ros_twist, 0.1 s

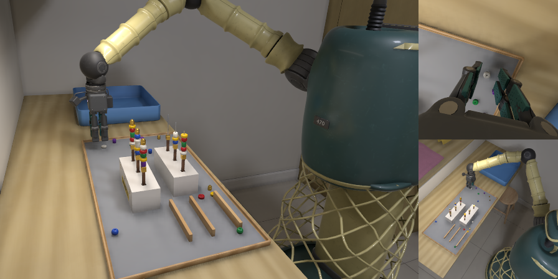R 794 -419 61, 0 0 -100, -11 -99 0, 37. Camera 1023 678 499, -48 -79 -38, -87 50 6

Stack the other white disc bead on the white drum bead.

twist: {linear: {x: 0.000, y: -0.001, z: -0.057}, angular: {x: 0.00, y: 0.00, z: 0.00}}
gripper: {position: 0.031}
